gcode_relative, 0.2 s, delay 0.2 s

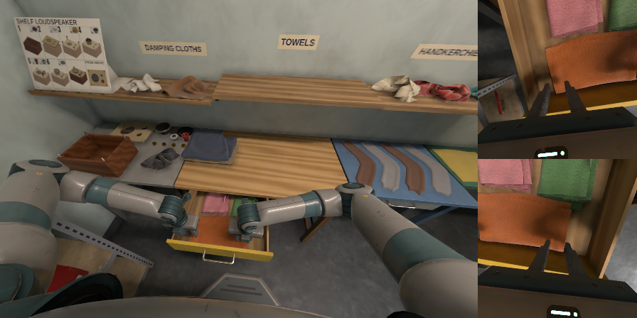R 347 12 719, 0 5 -100, -1 -100 -5, 38. L 348 249 717, 0 -5 -100, -1 -100 5, 38. Base. Camera 134 9 1487, 67 7 -74, 10 -100 0

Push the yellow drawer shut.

T1 G91 G1 X1.9 Y-0.1 Z25.6
T2 G91 G1 X1.6 Y0.1 Z25.9
